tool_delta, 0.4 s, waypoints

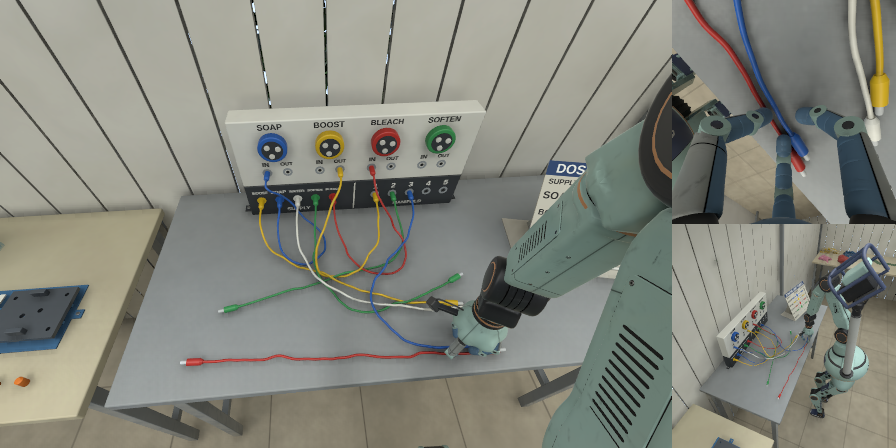R 270 657 232, 0 100 0, 81 0 58, 30, tips 0 -23 146, 20 11 146, -20 11 147. Base. Head -6 49. Camera 676, 0 75 66, 100 0 0

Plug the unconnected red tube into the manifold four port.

R510504504500500493499t500500500i499500500m501500500
